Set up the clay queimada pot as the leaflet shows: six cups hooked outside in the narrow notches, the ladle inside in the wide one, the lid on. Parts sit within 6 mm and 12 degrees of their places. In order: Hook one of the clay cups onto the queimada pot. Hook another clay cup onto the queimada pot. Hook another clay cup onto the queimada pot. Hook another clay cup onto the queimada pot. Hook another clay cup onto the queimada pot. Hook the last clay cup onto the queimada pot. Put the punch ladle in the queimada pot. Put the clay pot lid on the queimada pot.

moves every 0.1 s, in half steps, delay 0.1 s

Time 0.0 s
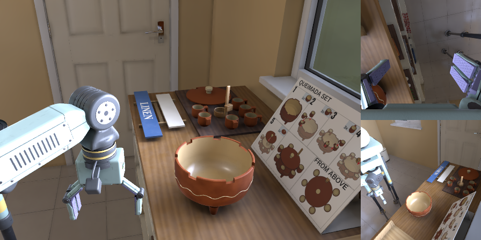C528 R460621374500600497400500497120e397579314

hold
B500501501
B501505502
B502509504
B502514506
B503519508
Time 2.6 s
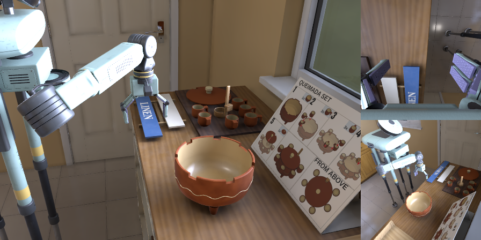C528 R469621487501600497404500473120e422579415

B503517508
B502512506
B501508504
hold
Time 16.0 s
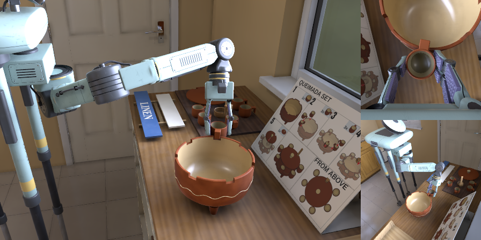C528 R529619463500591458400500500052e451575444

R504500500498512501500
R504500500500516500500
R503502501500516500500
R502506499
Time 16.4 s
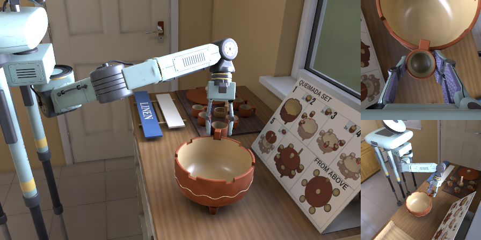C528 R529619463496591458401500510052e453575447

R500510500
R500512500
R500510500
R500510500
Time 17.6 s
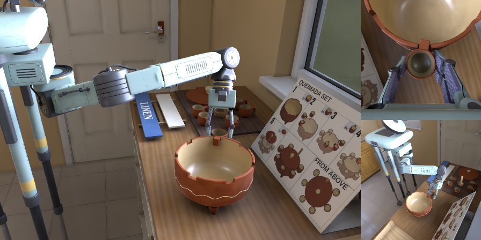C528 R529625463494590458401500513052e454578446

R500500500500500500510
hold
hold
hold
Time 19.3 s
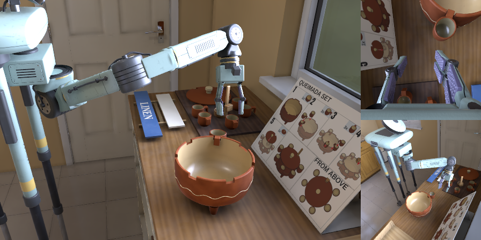C528 R543613492507592462402499480059e466575468

R550500593504466500500
R549500592503466501500
R548502594503466501500
R548504594504466500500
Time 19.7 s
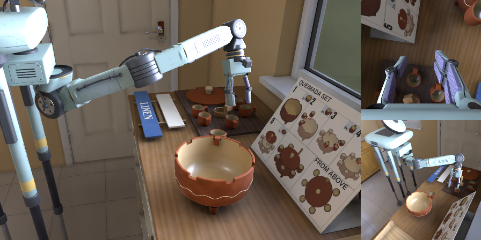C528 R554613512515593467410499457059e473577486

R547506595504466500500
R543512593503466501500
R539518590503464501500
R532528585503464501500
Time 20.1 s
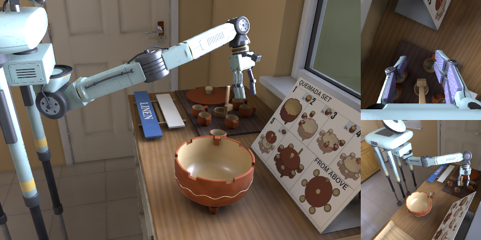C528 R564615533520594474424499435059e475582508

R525536578503462501500
R513548568503464501500
R503556558503466501500
R495550537503474501500
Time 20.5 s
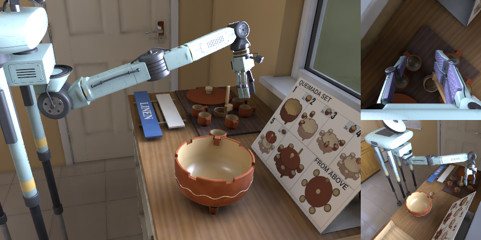C528 R567624549525595482444499417059e476587516

R493538520503484501500
R496522509502492499500
hold
R499500498
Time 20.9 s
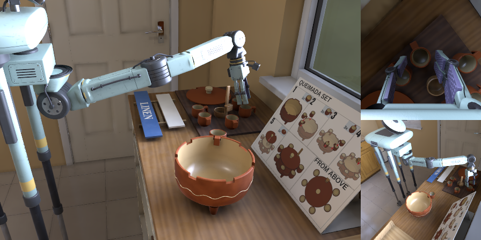C528 R566631553527595486454500411059e477589511

hold
hold
R502516499501496502500
R505532497500492500500
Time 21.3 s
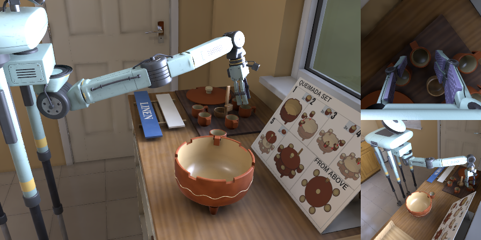C528 R566631553527595486454500411059e477590510

R507542496
R505542497
R503536498
R503530498
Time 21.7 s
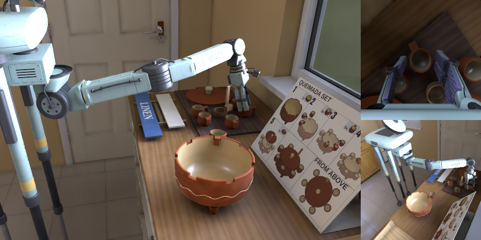C528 R568640553527595487457500410059e479594508

R503524498
R502518499
R500510500
hold
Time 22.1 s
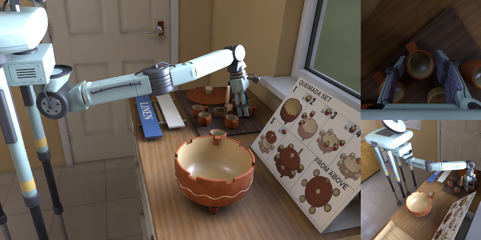C528 R568645552527595487457500410059e479596507

hold
R500500500501500502488
hold
R500500500500500500500
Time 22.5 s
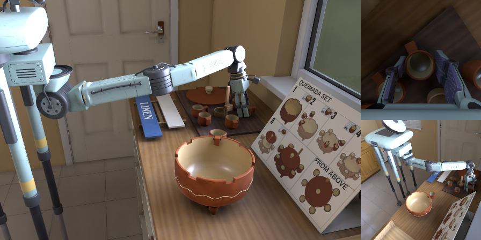C528 R568645552527596487457500410053e479596507

hold
hold
hold
R500500500500500500490
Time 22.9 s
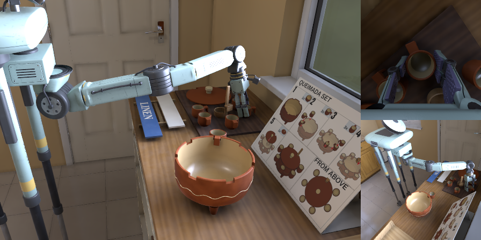C528 R568645552527596487457500410053e479596507

hold
hold
hold
hold
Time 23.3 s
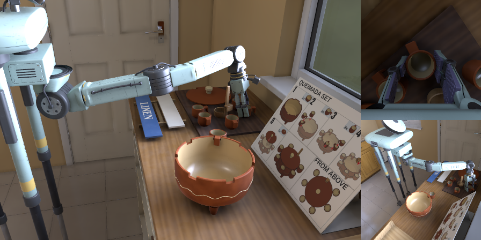C528 R568645552527596487457500410052e479596507

hold
R500480500
R500456500
R502436495
R503424489
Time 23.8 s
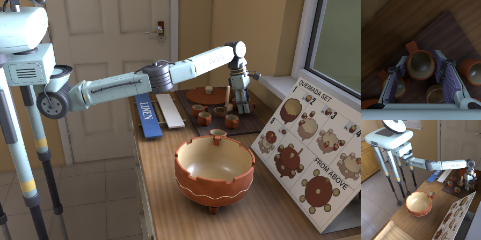C528 R568637552527596487457500410052e478592509

R503416473
R501410461
R492410445500498500500
R479420434
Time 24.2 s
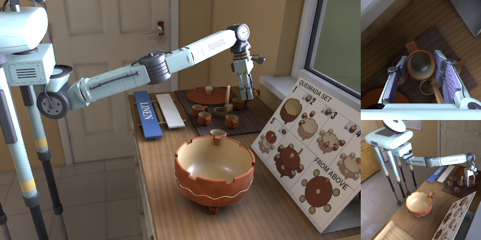C528 R568618544527596488457500410052e476583508

R468436422
R458452416
R449468414
R444478412501498502500
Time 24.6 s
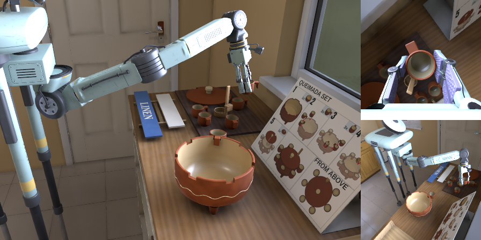C528 R559607526528595487458500409052e472575485

R439488411e462492384
R437496412
R438500413499500503500
R438500413
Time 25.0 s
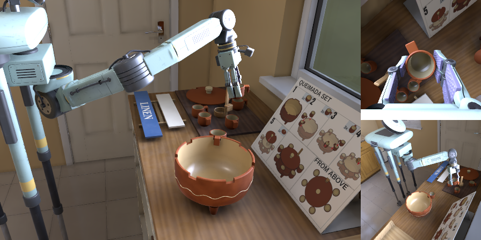C528 R546605507528595487459500409052e462574460

R436500414501498502500
R436502414
R438502413
R438502413
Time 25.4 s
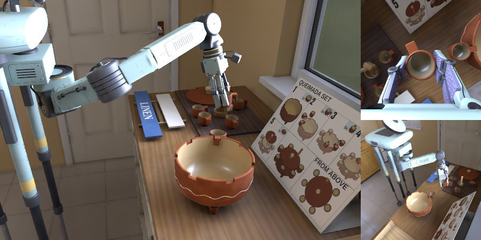C528 R532605488528595488460500409052e448574442

R435502413
R436500414
R439500415499498503500
R438502413
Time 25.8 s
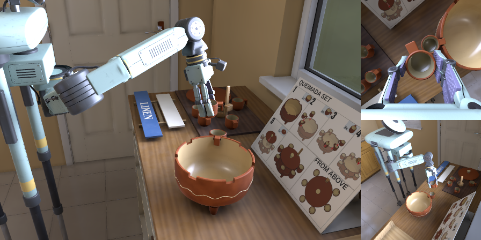C528 R518605470528595488460500408052e431576428

R437502412
R435500413500500500500e423528456
R436500414
R439502415501498502500
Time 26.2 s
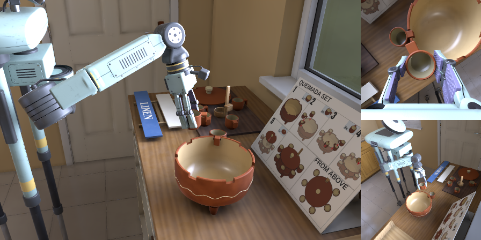C528 R504605451528595488461500408052e413581418

R439504415
R438508413e412510483
R443526422e409504489
R453542437
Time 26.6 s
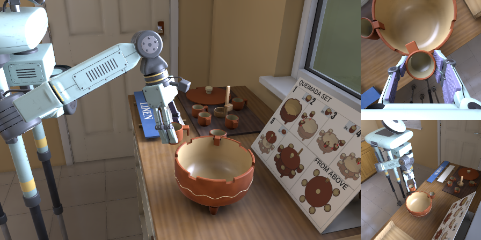C528 R491608433528595489462500408052e395585414

R470548459
R487544480
R495524496
hold
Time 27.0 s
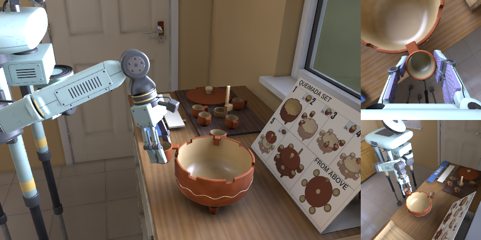C528 R487616427528595489461500408052e388590413

hold
hold
R503500501
R503504501
R504508500
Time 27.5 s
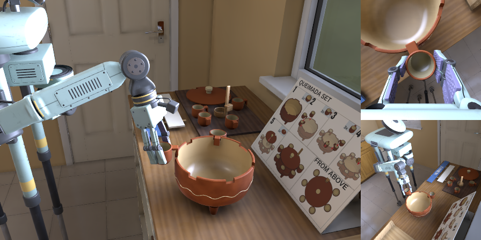C528 R487616427528595489461500408052e389590413

R504510500500498500500
R504510500
R503510501
R503512501
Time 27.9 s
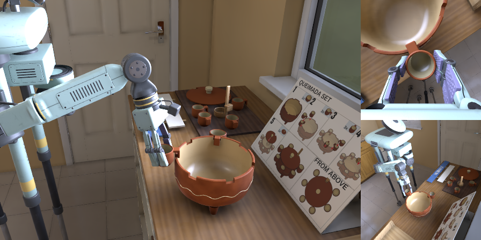C528 R488619427528595489462500407052e389591412

R503512501
R502510499
R500510500
R500510500
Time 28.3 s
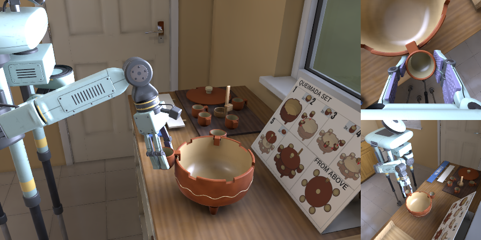C528 R489621427528595489462500407052e389592412

R500510500
R500512500
R500512500
R500510500
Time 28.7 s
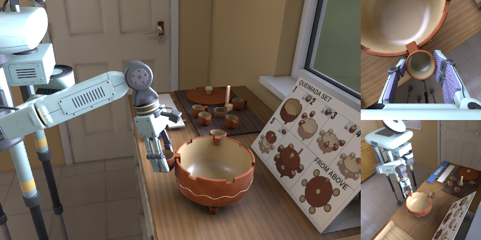C528 R489624427528595489462500407052e389594412

R500508500
R500506500
hold
hold
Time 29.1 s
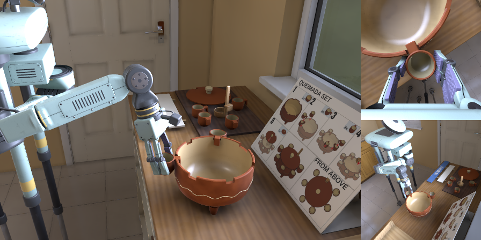C528 R489625427528595489462500407052e389594412

R500500500500500500510
R500500500500500500509
hold
hold
hold
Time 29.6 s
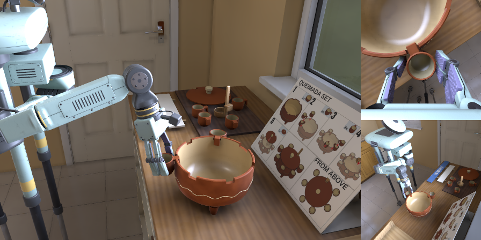C528 R489625427528595489462500407062e388594412

hold
R497480502
R494458506
R496444518499498498500
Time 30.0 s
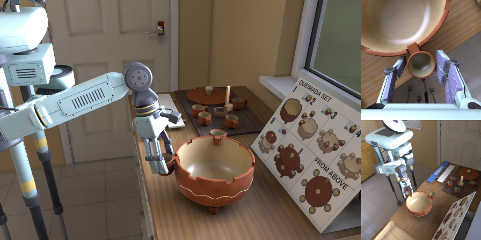C528 R488621428528595489462500407062e388592412

R502448536498496497500
R510468563497492495500
R519488590498486492500
R523500602497484490500
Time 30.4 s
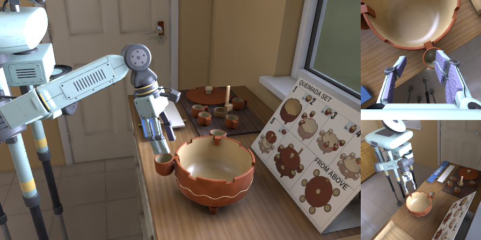C528 R490613441533594489468500405062e393587413

R523500606497484490500
R521500607499484489500
R522500605499486489500
R523500606499486489500
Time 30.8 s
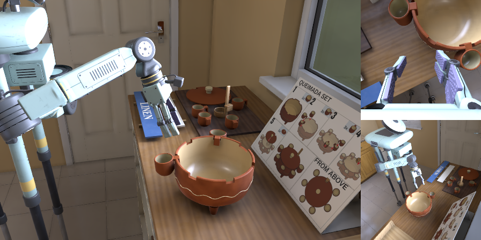C528 R495613464541591491479499402062e403584415

R523500606500484491500
R523500606501484490500
R523500606500484488500
R521502607500484488500
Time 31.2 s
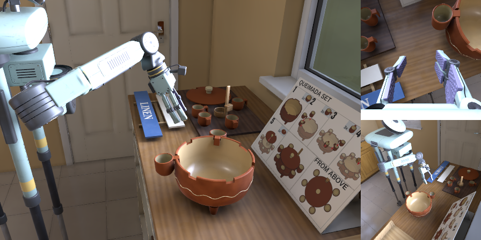C528 R500613488549587495490500400062e416578420

R522504605500484488500e581504530
R521510603500484488500e591524532
R522516605500484488500e584514540
R522522605500484488500
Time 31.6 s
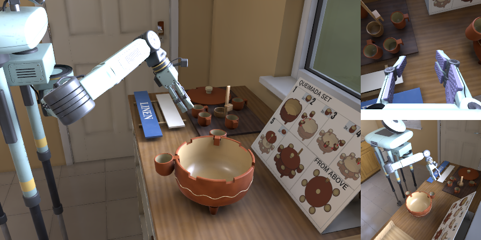C528 R505616510556583501502499400062e434580428

R522526605503484489500
R521532603503484489500
R521536598502484487500
R520540597502484487500
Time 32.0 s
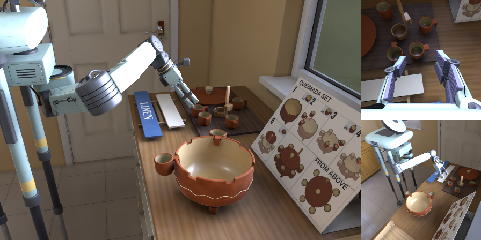C528 R509622533562578508514500401062e449579440

R517542587501486490500
R514536570502488492500
R510524547503492494500
R506512519
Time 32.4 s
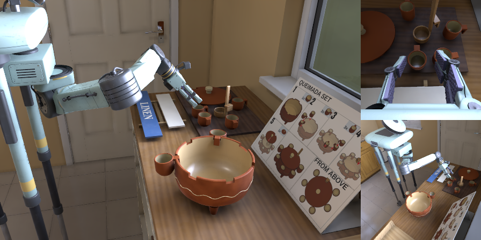C528 R512630549566574514522500402062e459581450

R503504505500498500500
hold
hold
R503510498502494499500
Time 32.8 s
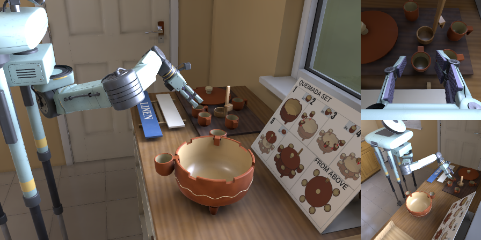C528 R513630549565574515523500403062e459581451

R506522499502488499500
R511536499500490500500
R513542502
R512542505
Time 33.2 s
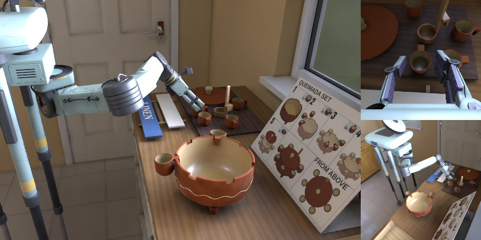C528 R515637549565574519529500404062e460586449

R511538503
R507528501
R505520502
R503512501
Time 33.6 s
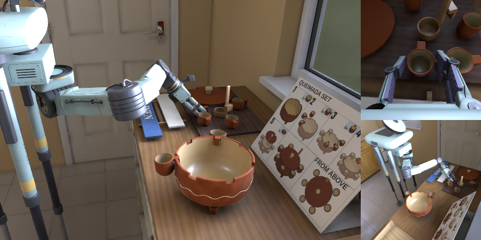C528 R516644550565574519529500404062e462590449

hold
hold
R500500500500500500485
hold
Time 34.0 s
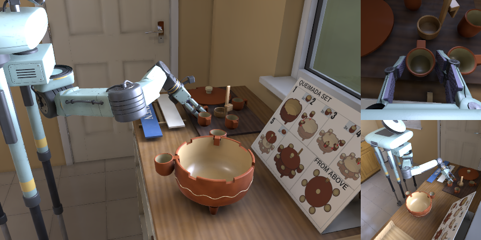C528 R517644550565574519529500404061e462590449

hold
hold
hold
hold
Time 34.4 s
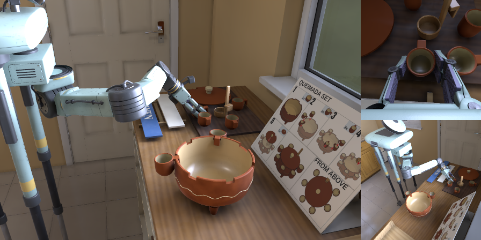C528 R517644550565574519529500404053e462590449

hold
R500500500500500500490
hold
hold
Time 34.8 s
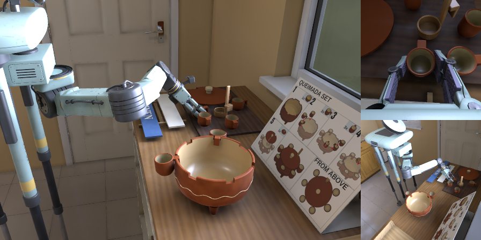C528 R517644550565574519529500404053e462590449

hold
hold
R500480500
R500456500
R500438500
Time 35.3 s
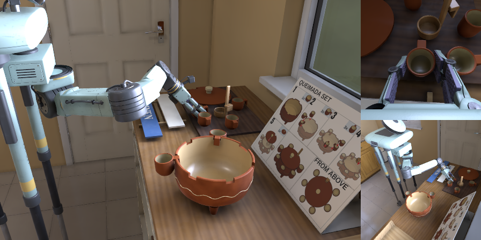C528 R517641550565574519529500404052e461588449

R501428497
R498418488
R495412475500502500500
R492430454500512500500e478490478
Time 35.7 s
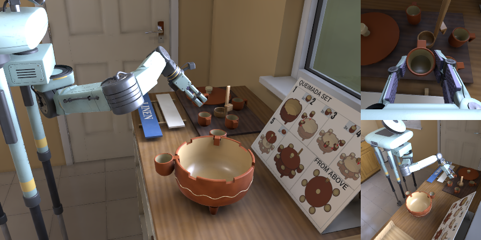C528 R516625548565574519529500404052e457581447

R488452433500526500500e480504472
R486478418500534500500
R484492406500536500500
R482498398500536500500
